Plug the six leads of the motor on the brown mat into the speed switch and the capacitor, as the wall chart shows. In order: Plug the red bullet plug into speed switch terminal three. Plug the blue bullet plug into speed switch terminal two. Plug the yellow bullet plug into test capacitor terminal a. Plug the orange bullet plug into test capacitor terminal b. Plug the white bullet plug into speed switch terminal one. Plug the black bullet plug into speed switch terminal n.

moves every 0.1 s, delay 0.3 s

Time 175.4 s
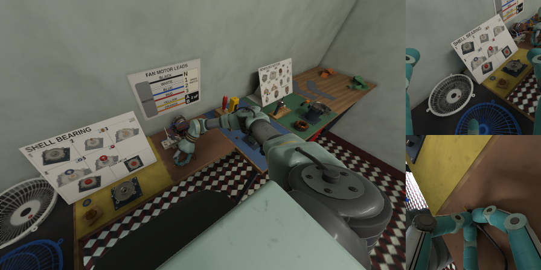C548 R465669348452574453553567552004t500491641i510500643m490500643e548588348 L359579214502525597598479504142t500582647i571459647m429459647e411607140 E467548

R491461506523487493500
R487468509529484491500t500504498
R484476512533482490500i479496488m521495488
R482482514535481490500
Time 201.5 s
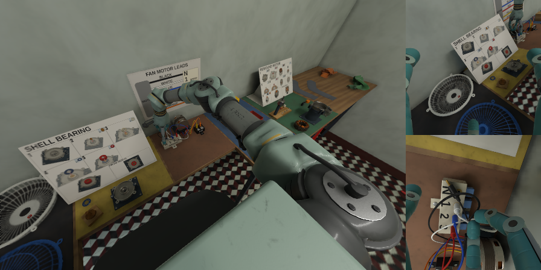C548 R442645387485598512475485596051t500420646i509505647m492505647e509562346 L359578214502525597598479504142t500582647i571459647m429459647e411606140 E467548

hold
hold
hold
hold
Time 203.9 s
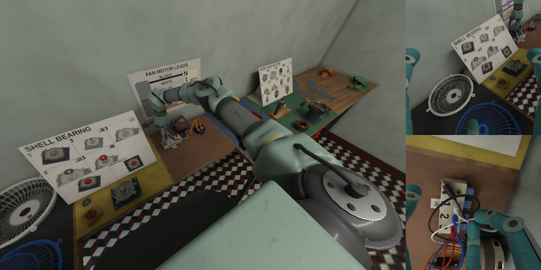C548 R442645387485598512475485596051t500420646i509505647m492505647e509562346 L359578214502525597598479504142t500582647i571459647m429459647e411606140 E467548

hold
hold
hold
hold
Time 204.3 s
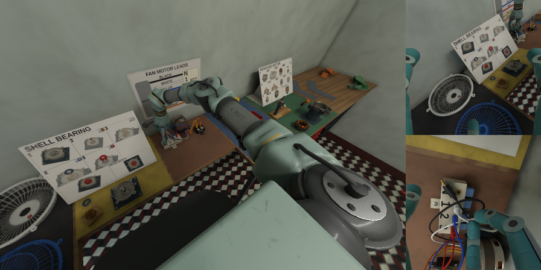C548 R442645387485598512475485596051t500420646i509505647m492505647e509562346 L359578214502525597598479504142t500582647i571459647m429459647e411606140 E467548

hold
hold
hold
hold
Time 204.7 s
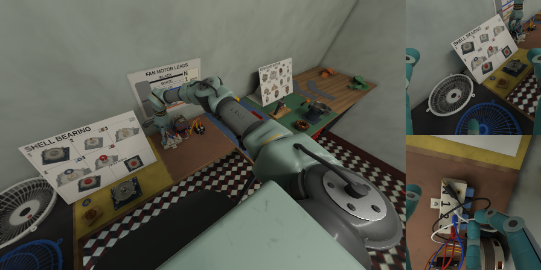C548 R442645387485598512475485596051t500420646i509505647m492505647e509562346 L359578214502525597598479504142t500582647i571459647m429459647e411606140 E467548

hold
hold
hold
hold
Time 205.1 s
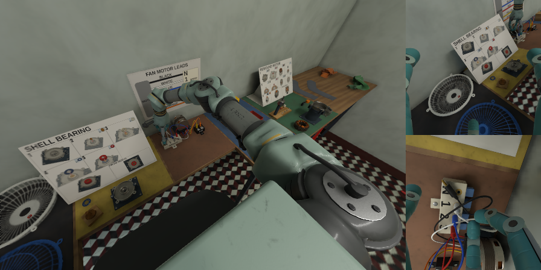C548 R442645387485598512475485596051t500420646i509505647m492505647e509562346 L359578214502525597598479504142t500582647i571459647m429459647e411606140 E467548

hold
hold
hold
hold
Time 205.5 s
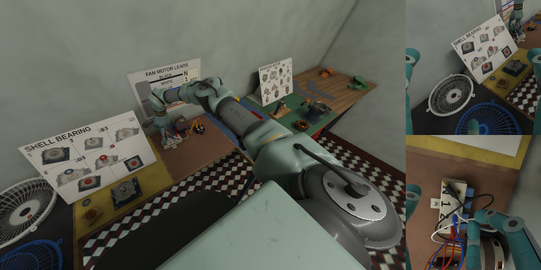C548 R442645387485598512475485596051t500420646i509505647m492505647e509562346 L359578214502525597598479504142t500582647i571459647m429459647e411606140 E467548

hold
hold
hold
hold
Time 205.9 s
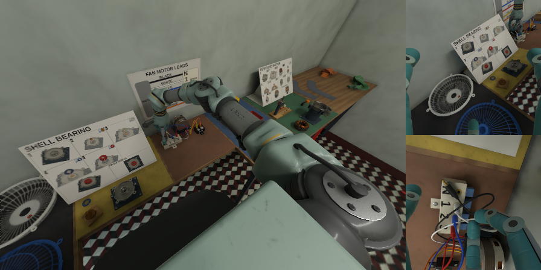C548 R442645387485598512475485596051t500420646i509505647m492505647e509562346 L359578214502525597598479504142t500582647i571459647m429459647e411606140 E467548

hold
R501498499500499500500t500502500i502501500m497501500
R500497496501495500500t500522500i511506500m489506500
R498496494502491501500t500524500m489506500
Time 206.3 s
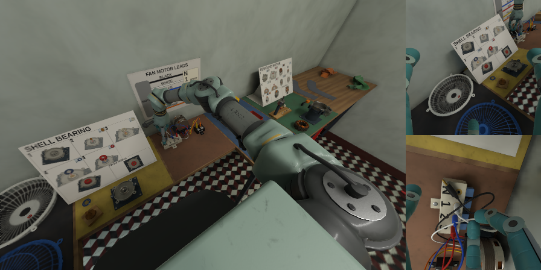C548 R442645387485598512475485596051t500420646i509505647m492505647e509562346 L359578214502525597598479504142t500582647i571459647m429459647e411606140 E467548

R496496491504486501500t500522500
R496496489505482501500t500515500
R495498489506480500500t500513500
R495500490506479500500t500512500
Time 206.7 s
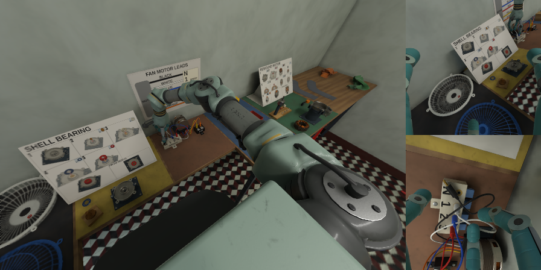C548 R442644386484598512469484594050t500441647i517510646m483510647e509561347 L359578214502525597598479504142t500582647i571459647m429459647e411606140 E467548

R496504493505481500500t500512500
R497508495504484501500t500512500
R498512497503489501500t500512500
R499513498t500513500
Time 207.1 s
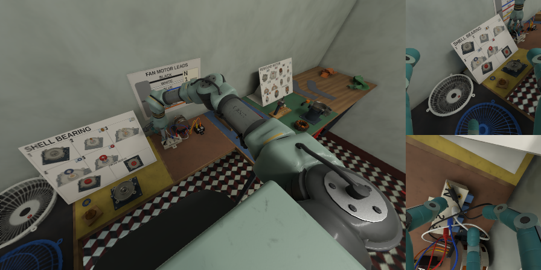C548 R439644383481597514450478584043t500457647i520511647m480511647e510560347 L359578214502525597598479504142t500582647i571459647m429459647e411606140 E467548

R500512498t500504500i499500500m501499500
R501509498t500503499i494497498m505497498
R502505499t500504500i500501500m499500500
Rt500505499i497498499m503498499
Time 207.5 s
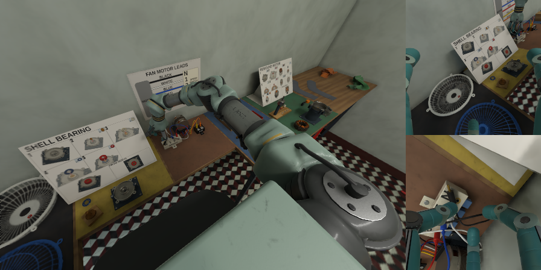C548 R438648382479597515440475576033t500472647i520511647m480511647e510563347 L359578214502525597598479504142t500582647i571459647m429459647e411606140 E467548

Rt500508498i494496497m507496497
Rt500502500i502501500m498501500
Ri504502501m496502501
hold
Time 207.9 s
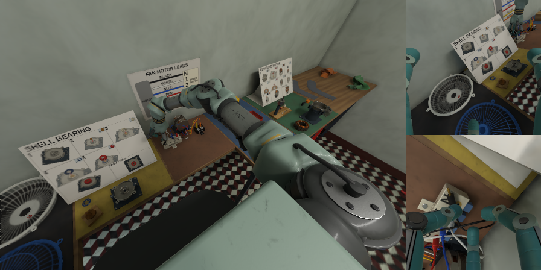C548 R438650382479597515440475576027t500476646i517510646m483510646e510564347 L359578214502525597598479504142t500582647i571459647m429459647e411606140 E467548

Rt500494501i497498501m503498501
Ri497498500m503499500
Rt500495500m504498500
Ri496498499m504498499
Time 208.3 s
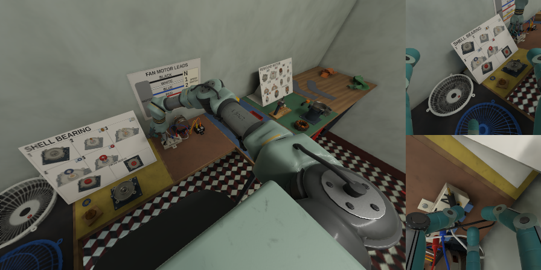C548 R438650382479597515440475576028t500477646i519511646m481511646e510564347 L359578214502525597598479504142t500582647i571459647m429459647e411606140 E467548

Ri496498499m504498499
Ri496498499m504497499
Ri496498499m504497499
Ri496498499m504497499
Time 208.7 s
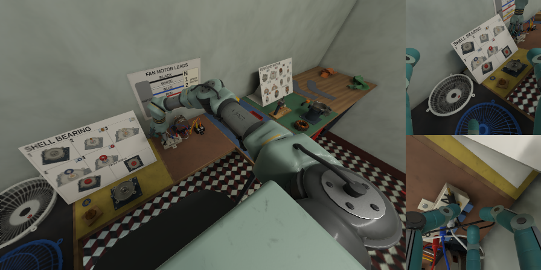C548 R438650382479597515440475576025t500472647i514508646m486508646e510564347 L359578214502525597598479504142t500582647i571459647m429459647e411606140 E467548

Ri496498499m505498499
Ri496497499m505498498
Ri496497499m505498498
Ri495497498m505498498
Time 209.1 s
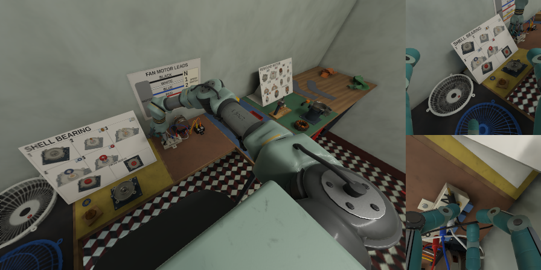C548 R438650382479597515440475576018t500472647i510506645m490505645e510564347 L359578214502525597598479504142t500582647i571459647m429459647e411606140 E467548

Ri495497498m506498498
Ri494498497
Rm506498497
R501497499i494498497m507498497
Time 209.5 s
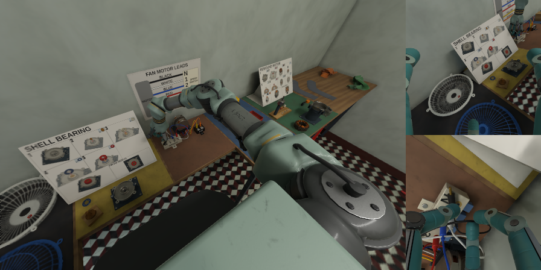C548 R438650382479597515440475576014t500472646i508504644m492503644e510564347 L359578214502525597598479504142t500582647i571459647m429459647e411606140 E467548

R502492499
R504486498
R506478498m506499497
R508471496501500500500
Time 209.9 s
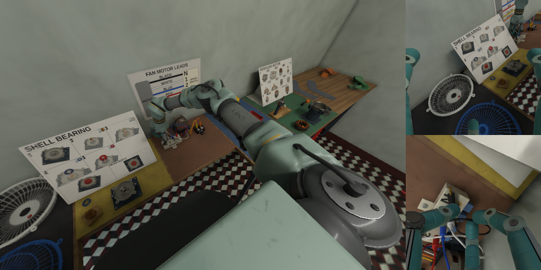C548 R438650382479597515440475576013t500472646i508503644m493502644e510564347 L359578214502525597598479504142t500582647i571459647m429459647e411606140 E467548

R510465494501500501500
R513463489502500501500
R519463482503500502500
R525466475504500502500
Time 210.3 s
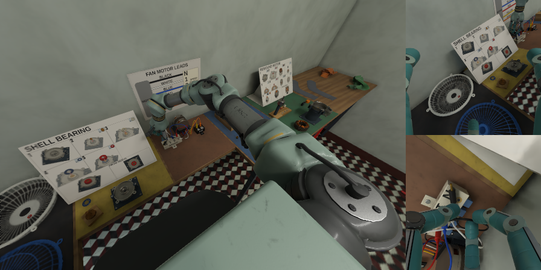C548 R440644381479596516440474576013t500472646i508502644m493501644e514557349 L359578214502525597598479504142t500582647i571459647m429459647e411606140 E467548

R531471468504500503500
R535478462504500503500
R537487459504500503500i494499498m508499496
R535493458504500503500m508498496
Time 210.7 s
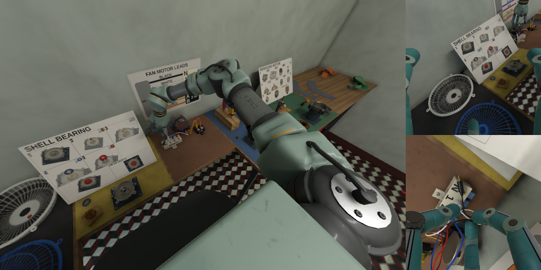C548 R445633376477595519441470575014t500472646i507502644m491502645e524546351 L359578214502525597598479504142t500582647i571459647m429459647e411606140 E467548

R531498462504500503500m508498496
R526501470i498500499m507497496
R517503482m507497496
hold
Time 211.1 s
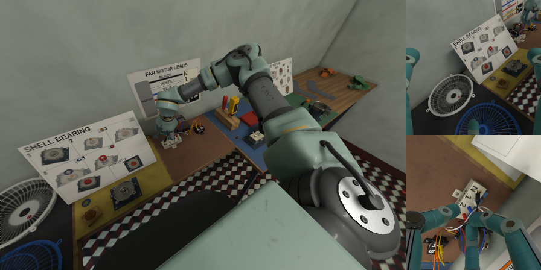C548 R456629364473593524442465574011t500472646i503500642m491503646e535540352 L359578214502525597598479504142t500582647i571459647m429459647e411606140 E467548

R504501498500500501500
Rm507498496
hold
hold
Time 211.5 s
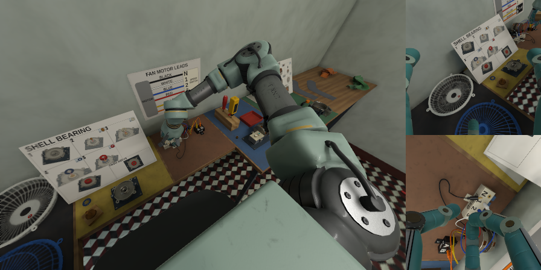C548 R461630359472593526443463573011t500472646i503500642m492503645e538541353 L359578214502525597598479504142t500582647i571459647m429459647e411606141 E467548

hold
hold
R501499500
hold
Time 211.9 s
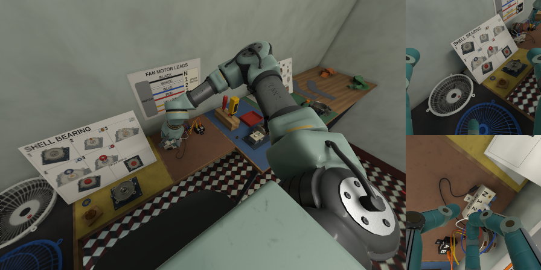C548 R461630358472592526443462573011t500472646i504500642m492503645e539541353 L359578214502525597598479504142t500582647i571459647m429459647e411606140 E467548

R501499500499502500500t500507500i515511504m489508501
R502499500497507502500
R502498499494513504500m490507502
R502498499490519507500i506504502
